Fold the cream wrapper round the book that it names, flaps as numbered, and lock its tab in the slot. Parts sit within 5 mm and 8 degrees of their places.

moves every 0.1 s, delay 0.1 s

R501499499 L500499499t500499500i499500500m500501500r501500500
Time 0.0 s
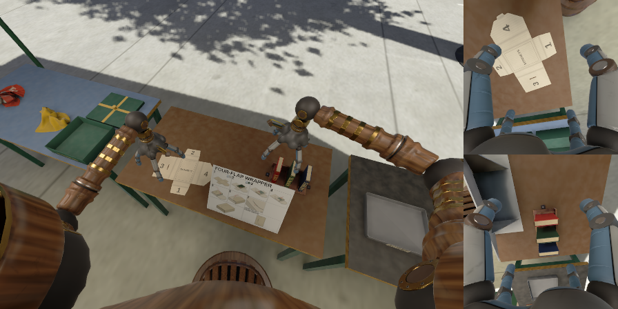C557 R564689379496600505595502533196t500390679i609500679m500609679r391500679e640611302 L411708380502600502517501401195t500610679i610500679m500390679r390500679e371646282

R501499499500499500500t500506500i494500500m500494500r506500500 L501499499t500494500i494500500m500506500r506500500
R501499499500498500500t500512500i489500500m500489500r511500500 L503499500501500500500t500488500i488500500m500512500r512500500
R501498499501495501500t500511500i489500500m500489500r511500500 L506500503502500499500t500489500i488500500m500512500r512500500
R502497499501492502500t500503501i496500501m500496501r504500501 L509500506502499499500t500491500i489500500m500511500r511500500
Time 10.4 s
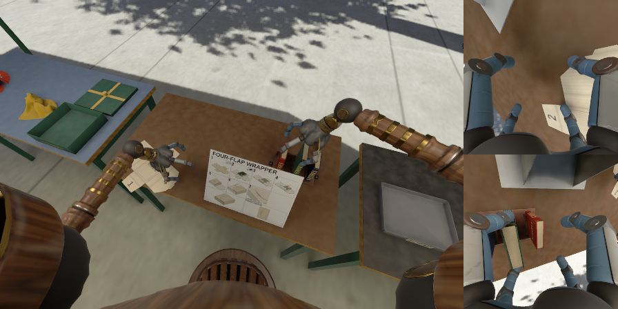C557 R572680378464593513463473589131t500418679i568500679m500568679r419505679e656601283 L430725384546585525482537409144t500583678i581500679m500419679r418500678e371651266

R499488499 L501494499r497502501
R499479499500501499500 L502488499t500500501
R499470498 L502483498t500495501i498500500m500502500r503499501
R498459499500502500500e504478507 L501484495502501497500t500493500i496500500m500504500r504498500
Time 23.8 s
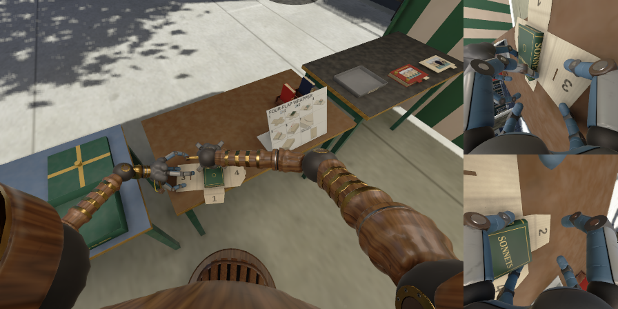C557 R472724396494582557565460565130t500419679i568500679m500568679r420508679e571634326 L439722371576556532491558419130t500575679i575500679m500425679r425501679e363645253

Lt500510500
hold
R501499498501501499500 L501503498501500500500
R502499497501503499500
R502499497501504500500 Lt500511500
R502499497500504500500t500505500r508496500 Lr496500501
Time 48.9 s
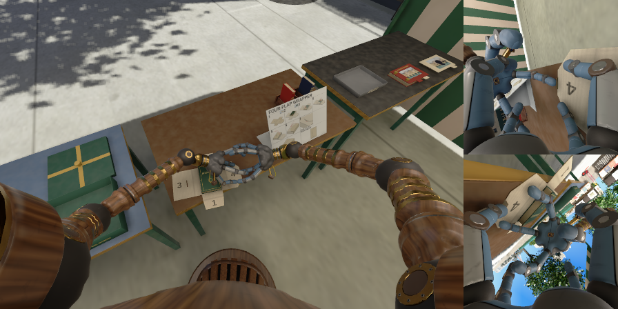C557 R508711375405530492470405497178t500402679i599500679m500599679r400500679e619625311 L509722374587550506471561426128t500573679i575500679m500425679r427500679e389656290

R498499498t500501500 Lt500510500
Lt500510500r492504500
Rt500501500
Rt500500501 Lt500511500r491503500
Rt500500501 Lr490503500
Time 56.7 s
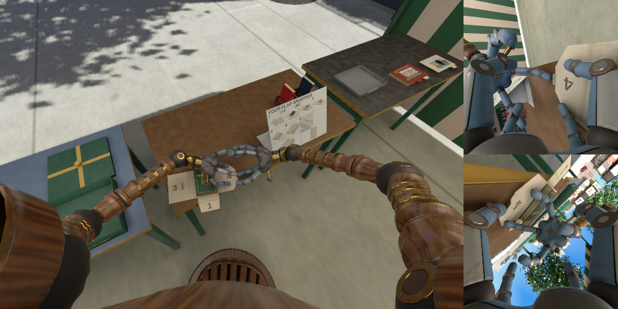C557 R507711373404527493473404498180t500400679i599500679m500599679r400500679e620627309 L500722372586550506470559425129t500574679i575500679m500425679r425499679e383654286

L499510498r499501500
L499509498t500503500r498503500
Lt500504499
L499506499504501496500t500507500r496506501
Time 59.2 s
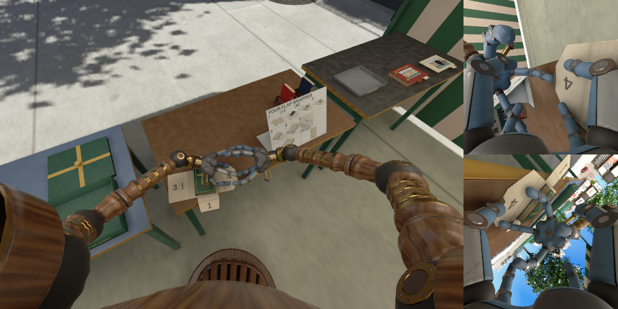C557 R503710372404528493472404498181t500399678i599500679m500599679r400500679e620626311 L500722373587549506471561426130t500574679i575500679m500425679r426500679e385655285

Lr486510499
hold
R498500499
R496500498t500502500 Lr485509499
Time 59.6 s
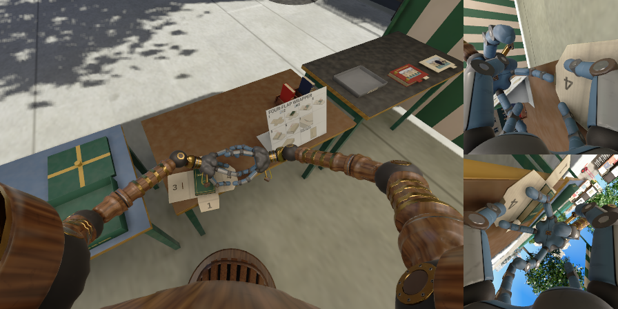C557 R503710372404528493472404498180t500400679i599500679m500599679r400500679e620626311 L500722373587549507471561426130t500575679i575500679m500425679r426500679e385655285

R494499498
R493499498
R493501498t500503501 Lr484509499
R495503498
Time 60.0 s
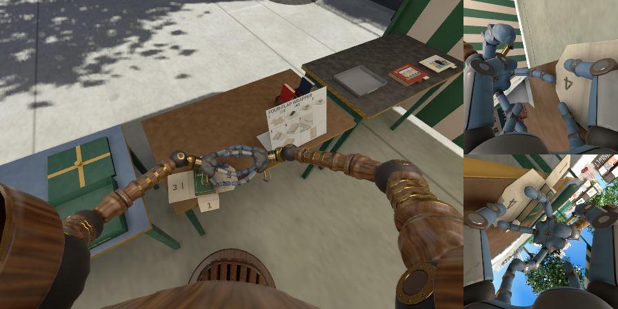C557 R501710372404528493472404498179t500401679i599500679m500599679r400500679e619627311 L500722373587549507471561426130t500575679i575500679m500425679r426500679e385655285

R498504499
R499504499t500498500
Rt500497499 Lt500516499r483509498
R499501500t500496499
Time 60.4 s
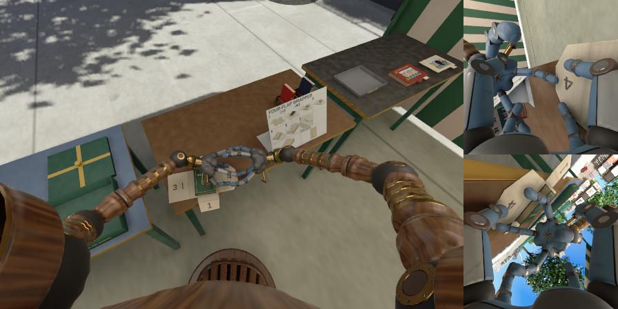C557 R500711372404528493472404498175t500405680i599500679m500599679r400500679e618628311 L501722373587549507471561427130t500574678i575500679m500425679r426500679e385655285

Rt500494499
Rt500493499 Lt500516500r482508499
R500497499t500493498 L499505498e501501500
R501492500t500492498 L499498498
R508489501t500493498 L498490496500496500500
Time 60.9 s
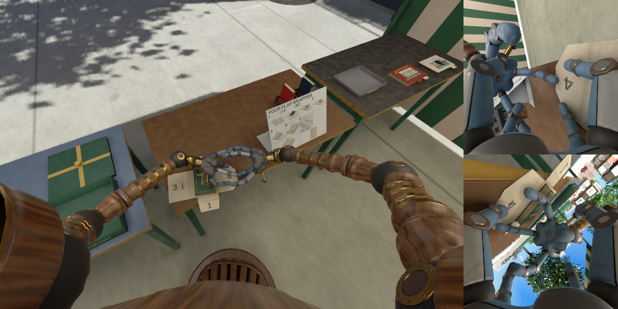C557 R500710371404528493472404498179t500401679i599500679m500599679r400500679e619627311 L501721372587549507471562427132t500576679i575500679m500425679r424502679e384655285

R517490503 L497483492500488500500t500511500r485505498
R517494502t500499500 L498482491501487499500t500501500r491503498
R508497499t500503501 L499488494t500490501r505497500
Rt500504501 Lt500487500r513494501
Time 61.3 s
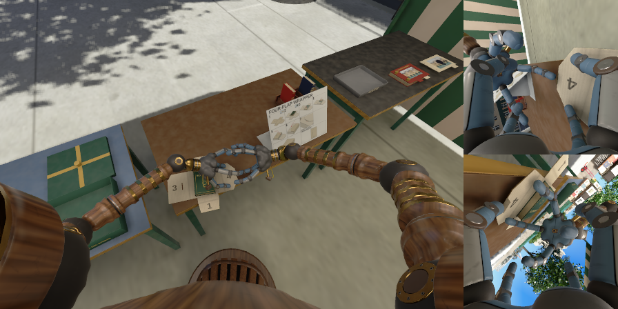C557 R506707372404528493472404498184t500396678i599500679m500599679r400500679e623624309 L500715370585548519481562424143t500588679i575500679m500425679r409507677e378654276

Lr514494501
Lr509496501
Lr505498500
Lr502499500
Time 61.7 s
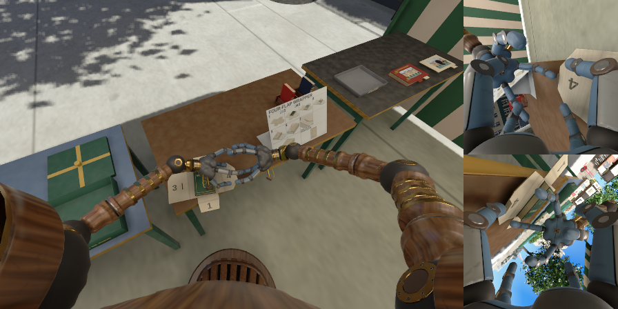C557 R506707372404527493473404498180t500400679i599500679m500599679r400500679e622625309 L500715370586548519481562424132t500576679i575500679m500425679r423501679e378654276

hold
hold
R500500498
hold
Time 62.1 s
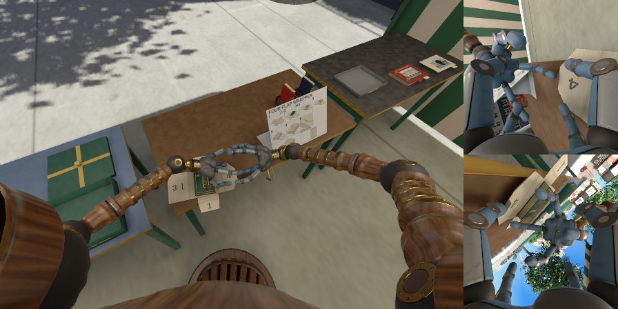C557 R506707372404527493473404498180t500400679i599500679m500599679r400500679e622625309 L500715370586548519481562424132t500576679i575500679m500425679r424500679e378654276

hold
hold
R501498499t500505500i494500500m500495500r506500500 L497496498
R503496499501499500500t500511500i488500500m500489500r511500500 L493493497499499500500
R504494498t500511500i488500500m500488500r512500500 L489490496
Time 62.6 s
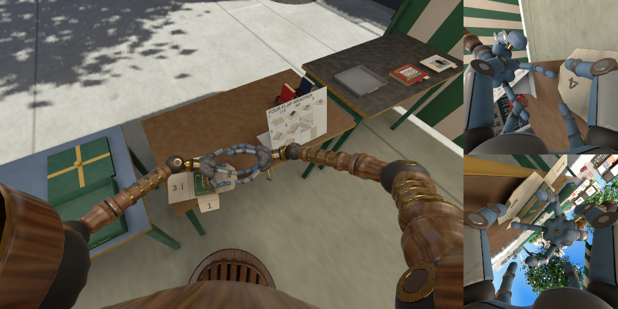C557 R506707372404528493473404498170t500405679i594500679m500595679r406500679e623624309 L498714370585548519482562424132t500576679i575500679m500425679r424500679e377653275

R504493497500500500500t500508500i488500500m500488500r512500500 L485489495501500500500
R503493496t500505500i487500500m500488500r512500500 L478490493504502500500
R502492494t500505500i487500500m500488500r512500500 L473491491507504500500e487493486
R500493492500499499500t500506500i488500500m500488500r512500500 L474491491512506500500
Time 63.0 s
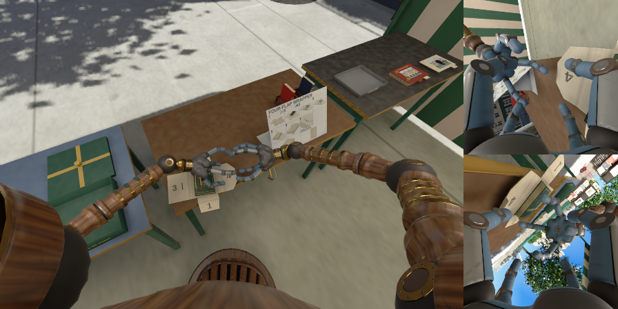C557 R508704371404528493472404498146t500414679i578500679m500579679r420500679e626622308 L489709367586548520480566428132t500576679i575500679m500425679r424500679e371650270

R497495489500497498500t500508500i495500500m500488500r512500500 L477492491515508500500
R493495484501494497500t500509500i495500500m500495500r505500500 L478493491516508499500
R489495480501492496500t500510500i495500500m500495500r505500500 L477494490516508499500
R486496479501492495500t500509500 L474495488516508500500e495498481
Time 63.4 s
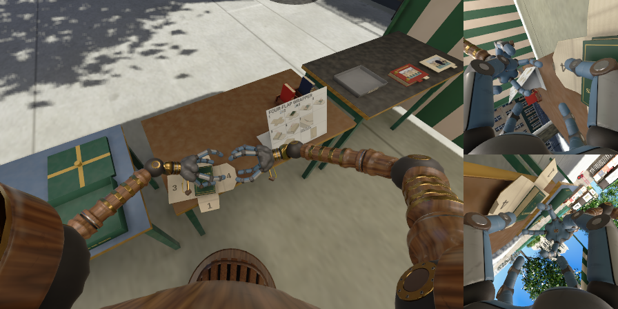C557 R505702364406532486468405495125t500425679i570500679m500570679r430500679e627617311 L478706363588542521473581448132t500576679i575500679m500425679r424500679e369650259

R484497481501493495500t500501500i495500500m500494500r506500500 L471496486516507500500e485489486
R484498485501496495500t500511499i480500497m500481497r520500497 L467498484516507500500e481484488
R483500489501498496500t500501500i499500500m500499500r501500500 L465500484517507500500e482483488
R479502490501499496500t500502500i505500500m500505500r495500500 L465503484516507500500e485485489
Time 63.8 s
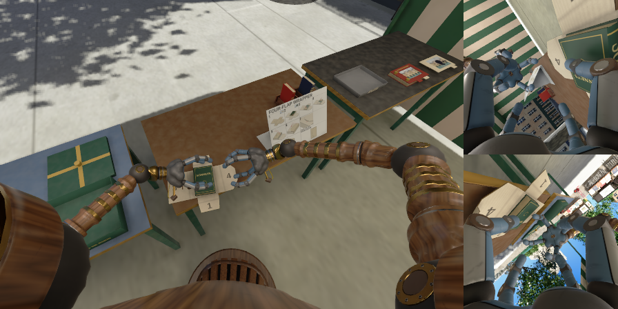C557 R498702358410539480462408491104t500434678i558500677m500558678r443500678e625612317 L465705357591537521469591474132t500576679i575500679m500425679r424500679e362644252

R473504489501500496500i510500501m500510501 L466506484515506500500e488488491
R471506490501500496500 L475511487511505500500e492492496
R472508490501500496500 L483515492507503500500e497497502
R478509493 L492515496e502502505
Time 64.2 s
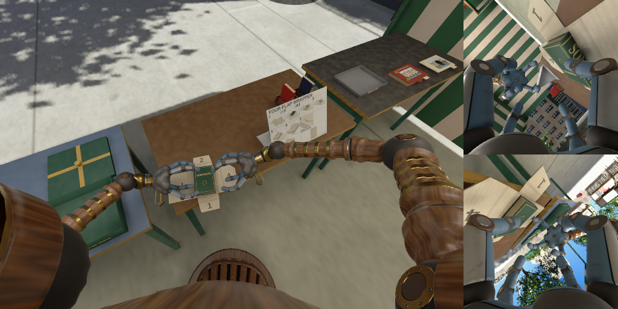C557 R486704354413545480457410490116t500432679i567500678m500567679r433500678e618611323 L453710353592533521468594492132t500576679i575500679m500425679r424500679e358640249

R484509494500500499500 L499514498e505505505
R490509496 L503511498500500500500e505506505
R494508497 L502507499
R496506497 L501503499
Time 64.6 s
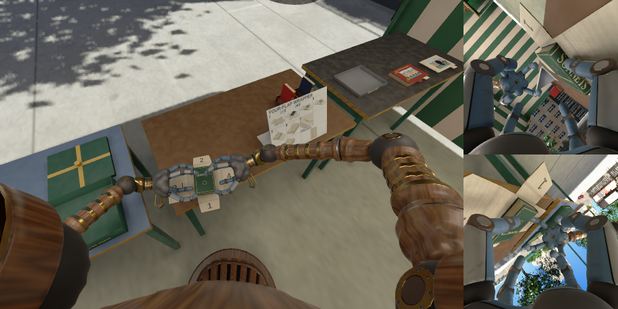C557 R480709352413545480456411490116t500432679i567500678m500567679r433500678e613614324 L452715352592532521469595493132t500576679i575500679m500425679r424500679e360642249

R498505498
R500506499
R501506499 L502499499
R501505499 L504499499
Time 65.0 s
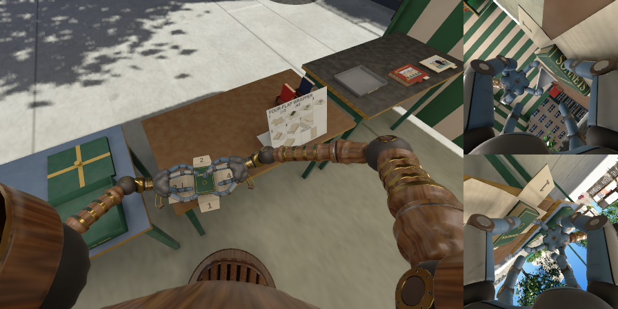C557 R479712352413545480456411490116t500432679i567500678m500567679r433500678e612616324 L452715352592532521468595493132t500576679i575500679m500425679r424500679e360642249

R501503499 L505500500
R501501499 L505500500
R501500499 L505499500
L504499500
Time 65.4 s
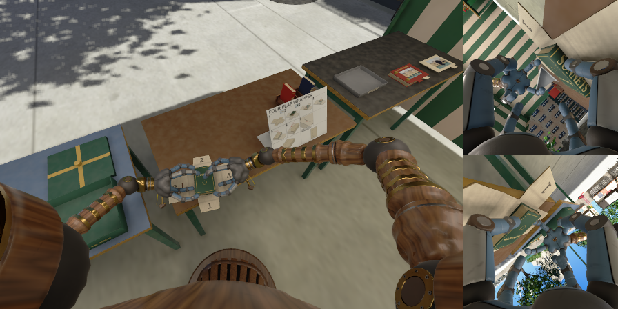C557 R479713352413545480456411490116t500432679i567500678m500567679r433500678e611617324 L454715353592532521468595492132t500576679i575500679m500425679r424500679e361643250

L504499500
hold
L503499499t500499500
hold
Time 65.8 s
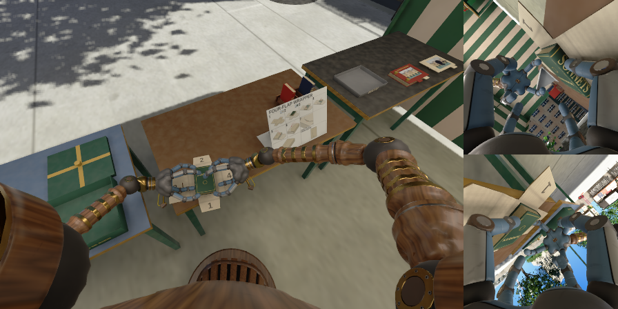C557 R479713352413545480456411490116t500432679i567500678m500567679r433500678e611617324 L455715353592533521468595492132t500576679i575500679m500425679r424500679e361643250

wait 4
L502499499t500499501
hold
hold
hold
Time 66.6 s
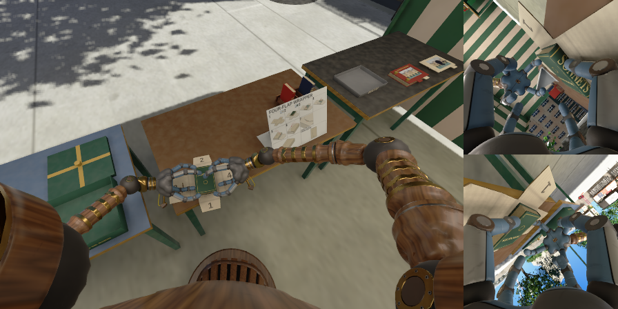C557 R479713352413545480456411490116t500432679i567500678m500567679r433500678e611617324 L456715353592533521468595493131t500576679i575500679m500425679r424500679e361643250

R506502501
R510505502
R511508502 Lt500500499
R509510501
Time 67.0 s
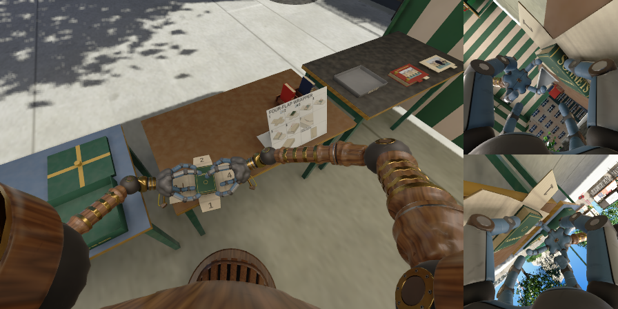C557 R482715353413545480456411490116t500432679i567500678m500567679r433500678e612618322 L456715353592533521468595493131t500576679i575500679m500425679r424500679e361643250

R506510500
R503508500
R501506499
R501504499 L501499499
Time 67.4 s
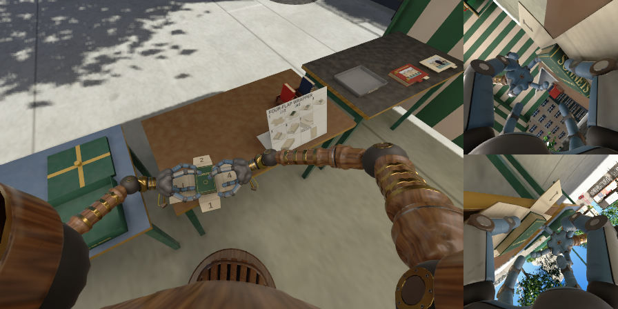C557 R484719354413545480456411490115t500433679i567500678m500567679r433500678e611621321 L455715353592533521468595493131t500576679i575500679m500425679r424500679e361643250

L502499499
L503499498
L504499498
Rt500497500 L504499498
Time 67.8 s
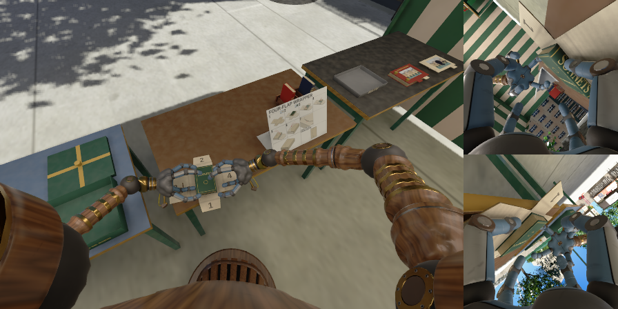C557 R484719354413546480456411490113t500434678i567500678m500567679r433500678e611621321 L456715353592533521468595493131t500576679i575500679m500425679r424500679e361643250

Rt500496501 L504499498
L503499498
L502499498t500500501
Rt500495500
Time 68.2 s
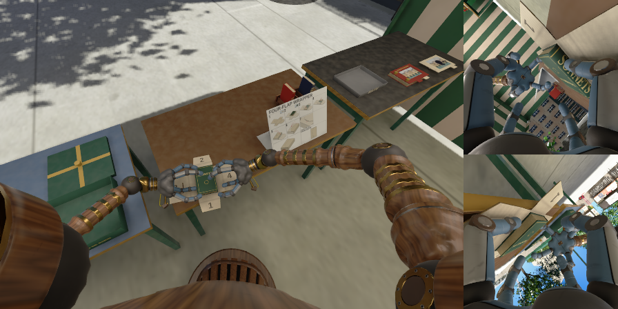C557 R484719354413546480456411490113t500434679i567500678m500567679r433500678e611620321 L457715352592533521468595493131t500576679i575500679m500425679r424500679e361643250

Rt500495500
hold
Rt500494501
hold
Lt500500499
Rt500494501
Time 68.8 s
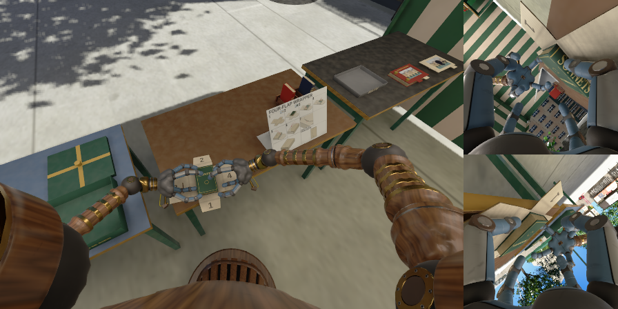C557 R484719354413546480456411490114t500434679i567500678m500567679r433500678e611620322 L457715352592533521468595493131t500576679i575500679m500425679r424500679e361643250

hold
R501495498t500493500 L498497498
R503489497 L494493499
R505483488499502500500 L494483504e492491505
R506480479498505500500t500503500 L496477508e490489509
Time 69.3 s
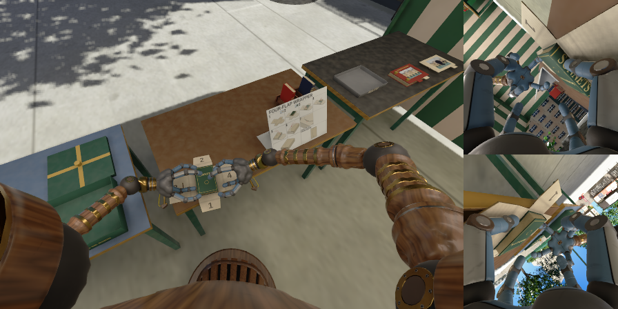C557 R485716353413546480455411490120t500427679i567500678m500567679r433500678e614617321 L455713352592533521468595492131t500576678i575500679m500425679r424500679e359641250

R506486474497506500500t500505500 L498483508
R505495472496507499500 L500492509
R502500468495510499500 L502496520
R498502465495512498500 L505498532500499501500e506504531
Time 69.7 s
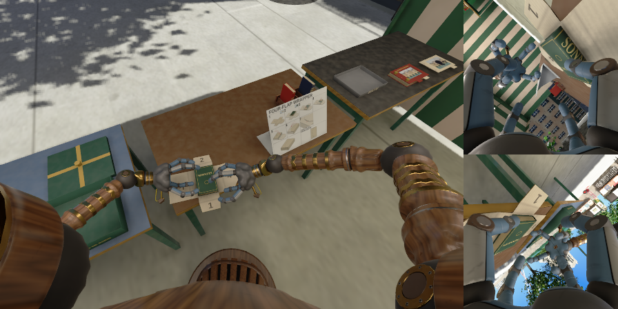C557 R486712342412546487453411500116t500431679i567500678m500567679r433500678e624615316 L454707358592533521468594493131t500576678i575500679m500425679r424500679e358640255

R495504465495513498500 L509499538e507503538
R494505470495513498500 L510500538500499501500e508503537
R493507476496511498500 L508500526e507503525
R493508483497509499500 L505501511
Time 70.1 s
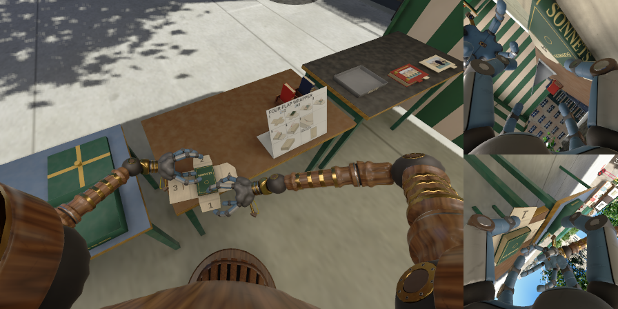C557 R483714329413548501452413516116t500432679i567500678m500567679r433500678e628620308 L458707374592534521467594492131t500576678i575500679m500425679r424500679e361641269

R492510487497507499500 L502502503
R492512490497506499500 L502502501
R494511494498504499500 L502502500
R497507497499503500500 L502502499
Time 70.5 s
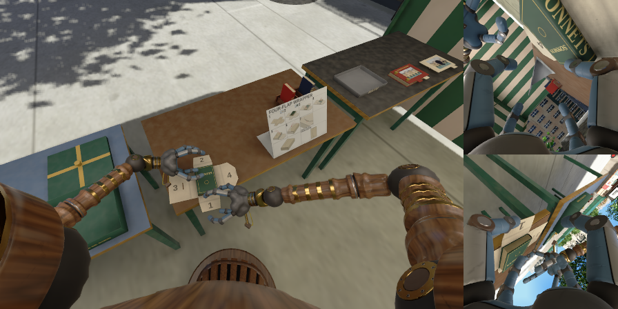C557 R480719324414550508453415525116t500432679i567500678m500567679r433500678e626627305 L459708376592534522467594492131t500576678i575500679m500425679r424500679e363642271

R499502499 L501503499
R500500499 L500505499
L500505499
L501505499
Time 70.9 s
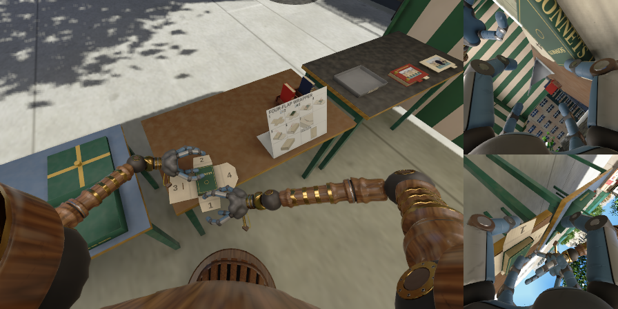C557 R479720324414550510454415526116t500432679i567500678m500567679r433500678e626628303 L459710376592534522467594492129t500574678i575500679m500425679r424500679e363643270

Lt500503501
Lt500506501
Lt500508501
Lt500509501
Lt500510500
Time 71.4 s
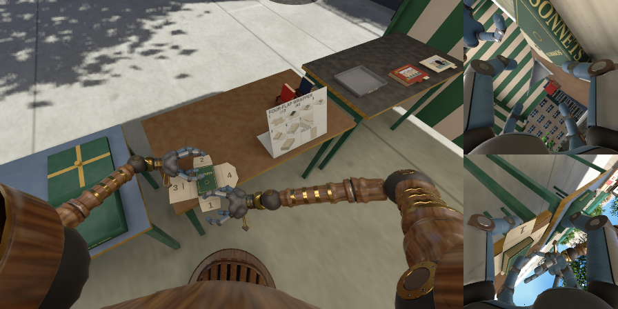C557 R479720324414550510454415526116t500432679i567500678m500567679r433500678e626628304 L458711376591534522467594492126t500571679i575500679m500425679r424500679e364643271

Lt500511500
R501501499 Lt500511500
R500508501 Lt500512500
R498514504 Lt500513500
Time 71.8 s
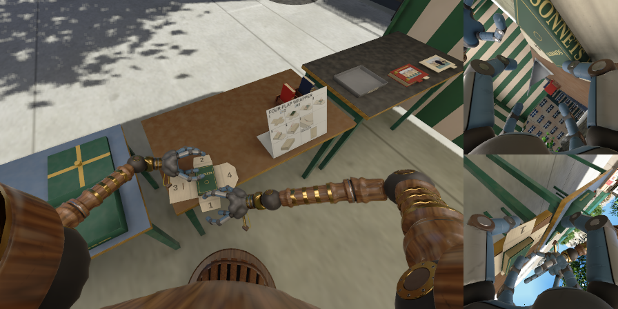C557 R479721324414550510454415526116t500432679i567500678m500567679r433500678e625629303 L459711376591534522467594492127t500571679i575500679m500425679r424500679e364643271

R498512508 Lt500514500
R498507511 Lt500514500
R498502512 Lt500515500
R498498512 Lt500516500
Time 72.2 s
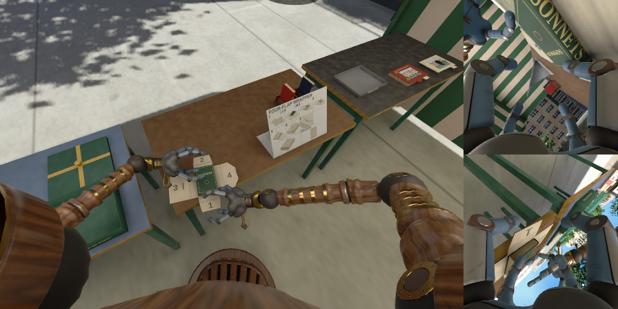C557 R478726328414550509454415526116t500432679i567500678m500567679r434500678e622631304 L459711376591534522467594492127t500572679i575500679m500425679r424500679e363643271

R499488509499501501500r496500501 Lt500516499
R501478507498501502500r493501502 Lt500516499
R501472508498502503500r495501501 Lt500517499
R501471512498502505500t500501500r499500500 Lt500517499
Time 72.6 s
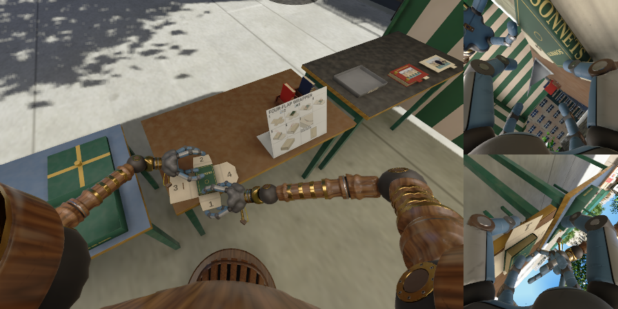C557 R477719332413549510456415528116t500431679i567500678m500567679r432500679e624627307 L459710376591534522467594492128t500573679i575500679m500425679r424500679e363643271

R500472517497501506500 Lt500518499
R500475522497500507500 Lt500518499
R499480528497499508500 Lt500518499
R498486531497499508500t500502500 Lt500519499
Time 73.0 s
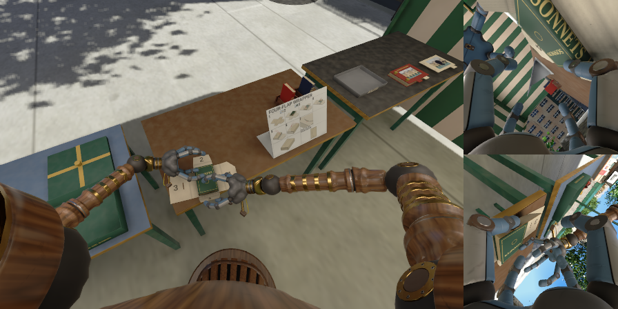C557 R477708341409541509464413533117t500431679i567500678m500567679r432500679e625624308 L459710376591534522467594492129t500573679i575500679m500425679r424500679e363643271

R497493531496500507500t500502499
R497499529496501505500 Lt500520499
R498503523497502504500
R499506516497502503500t500502500
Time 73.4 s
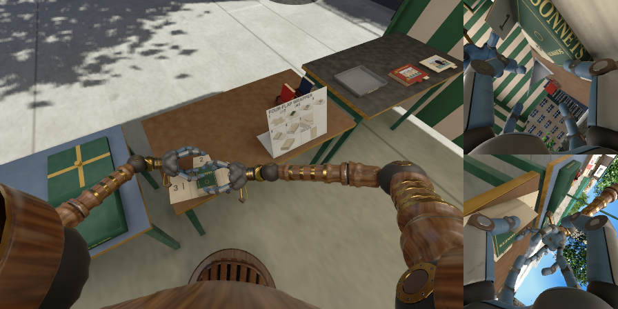C557 R475705354406533507472412539116t500432678i567500678m500567679r432500679e620627310 L459710376591534522467594492129t500574679i575500679m500425679r424500679e363643271

R500509512497502503500 Lt500521499
R500510510
R500510507499501501500 Lt500521498
R500510505499501501500
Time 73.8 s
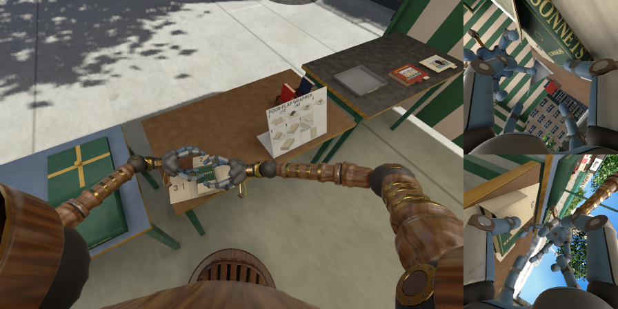C557 R475709359405530507476413543114t500434678i567500678m500567679r432500679e616631310 L459710377591534522467594492130t500574679i575500679m500425679r424500679e363643271

R500508502t500499500
R500506500t500498501
R500504498t500497501
R501504498
